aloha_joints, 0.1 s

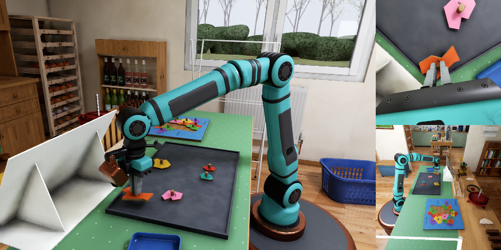R joints -39 13 96 0 70 -24, 619 447 61, 0 0 -100, -88 47 0, 10. Camera 349 1089 527, 16 -93 -33, -98 -18 4
[-0.675, 0.230, 1.681, -0.002, 1.229, -0.410, 0.10]

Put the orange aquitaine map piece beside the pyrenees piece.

[-0.636, 0.171, 1.727, -0.002, 1.242, -0.423, 0.00]
